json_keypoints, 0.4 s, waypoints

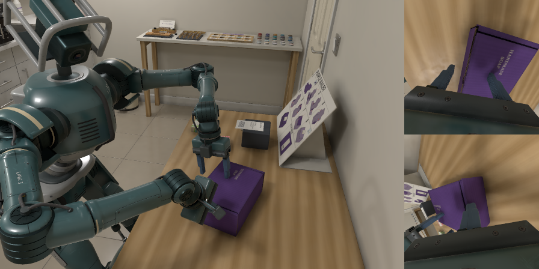R 516 -78 85, 27 58 -77, -11 -78 -62, 0. L 468 81 91, 16 -3 -99, 98 -15 16, 76. Base. Camera 688 -717 706, -27 82 -50, 95 32 1
{"right": {"points": [484.0, -147.2, 177.6, 517.2, -70.0, 91.3, 514.9, -85.5, 78.9]}, "left": {"points": [448.6, 84.2, 209.8, 514.6, 73.5, 99.1, 420.6, 87.7, 83.6]}, "base": [0.0, 0.0, 0.000]}

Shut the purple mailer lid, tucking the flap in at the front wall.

{"right": {"points": [485.4, -144.3, 165.2, 517.4, -69.5, 76.4, 514.9, -85.5, 64.3]}, "left": {"points": [450.0, 84.5, 200.3, 514.1, 73.8, 88.6, 420.2, 87.9, 74.6]}}
